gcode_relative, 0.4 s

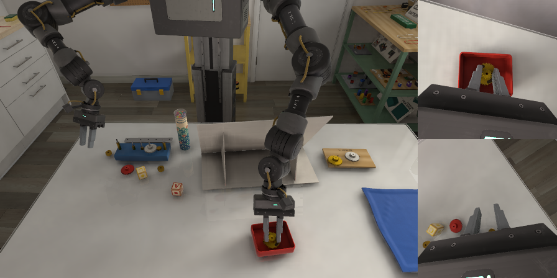R 537 -329 115, 54 -8 -84, -15 -99 0, 29. L 698 389 28, 55 11 -83, 20 -98 0, 24. Base. Camera 1126 356 758, -72 -24 -65, -27 96 -5

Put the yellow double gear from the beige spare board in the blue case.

T2 G91 G1 X0.2 Y0.0 Z5.6 A0.0 B0.0 C0.0 S29.0
